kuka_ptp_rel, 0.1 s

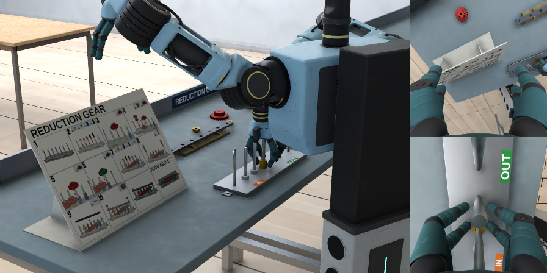R joints 102 10 -118 113 89 -71 -105, 343 -24 36, 7 -16 -98, -91 -42 1, 26, tips 19 -22 131, 19 20 131, -19 20 131, -19 -21 131. L joints -19 126 38 85 -56 106 -72, 431 382 388, 0 0 -100, 0 -100 0, 112, tips 19 66 131, 19 -66 131, -19 -66 131, -19 66 131. Torso joints 705. Base. Camera -1076 1028 733, 81 -48 -34, -51 -86 0

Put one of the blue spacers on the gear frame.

R: GRIP(28.7)
